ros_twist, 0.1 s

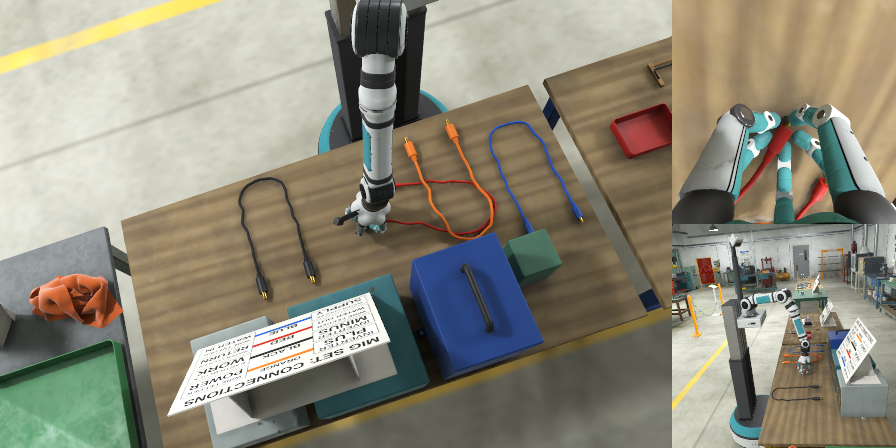R 504 -253 16, -7 -14 -99, -70 71 -5, 26, tips 0 -21 145, 22 -7 146, 11 16 144, -13 18 145, -22 -8 145. Base. Camera 1017 -365 1490, -34 2 -94, 33 94 -10

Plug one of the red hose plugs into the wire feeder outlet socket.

twist: {linear: {x: 0.002, y: 0.001, z: 0.013}, angular: {x: -0.63, y: 0.31, z: 0.00}}
gripper: {position: 0.025}
thumb: {thumb_x: 0.000, thumb_y: 0.000, thumb_z: 0.000}
index: {index_x: 0.000, index_y: 0.000, index_z: 0.000}
middle: {middle_x: 0.000, middle_y: 0.000, middle_z: 0.000}
ring: {ring_x: 0.000, ring_y: 0.000, ring_z: 0.000}
little: {little_x: 0.000, little_y: 0.000, little_z: 0.000}
cmd_vel: {linear: {x: 0.000, y: 0.000}, angular: {z: 0.00}}
